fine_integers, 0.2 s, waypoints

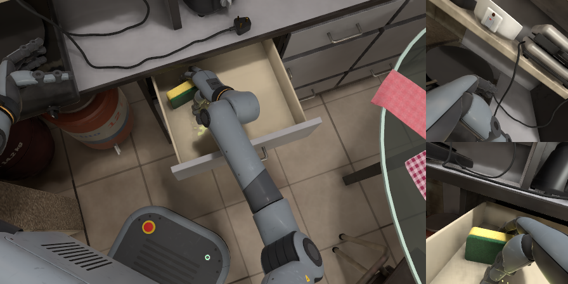R 542 121 30, -17 39 -90, 72 68 16, 82, tips 17 -3 124, 28 95 125, 6 96 124, -13 40 67. L 400 358 279, 83 -38 -40, -31 -92 24, 96, tips 17 13 122, 29 -106 124, 6 -107 125, -18 -107 121. Camera 239 -101 947, 22 11 -97, 44 -90 -1
54218,12109,3021,-10609,-25796,-4358,8156,1685,-293,12361,2795,9464,12480,560,9561,12436,-1306,3980,6700,39968,35762,27916,23486,-1981,14545,9600,1683,1261,12196,2905,-10594,12350,560,-10686,12460,-1800,-10704,12098

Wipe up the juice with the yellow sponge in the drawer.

54306,12392,3021,-10257,-25977,-4678,5815,1697,420,12364,2625,7522,12477,560,7629,12440,-1294,3987,6714,39965,35754,27936,23483,-1984,14547,9600,1683,1261,12197,2905,-10594,12350,560,-10685,12460,-1800,-10705,12098
